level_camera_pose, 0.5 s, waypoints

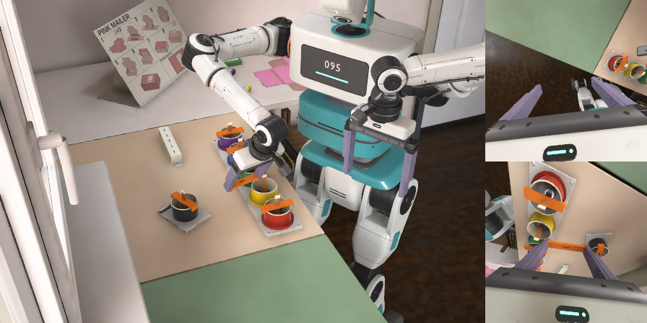R -24 949 1257, -28 87 41, -83 -1 -55, 90. L 276 782 1029, 0 100 0, -76 0 64, 128. Base. Camera 1079, -2 58 82, 100 3 0
R494737564472587541417499445090 L569695507500600500424500564128 B500500500

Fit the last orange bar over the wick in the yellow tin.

R509741580483587547406500466081 B499500500
